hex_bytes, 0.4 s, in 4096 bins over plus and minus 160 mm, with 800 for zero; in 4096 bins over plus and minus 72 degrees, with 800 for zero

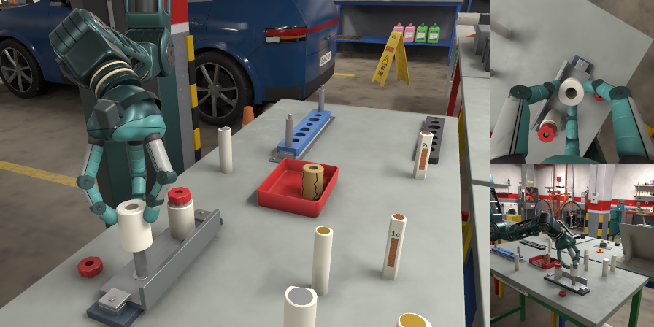R -152 277 454, 3 93 -37, -89 19 41, 34, tips 0 -28 152, 22 13 151, -19 11 151. Base. Camera 1246, -1 42 91, 100 2 0

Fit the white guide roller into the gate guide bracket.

78D84192C800800800DF18007F180280E80D8017F3800801800800800
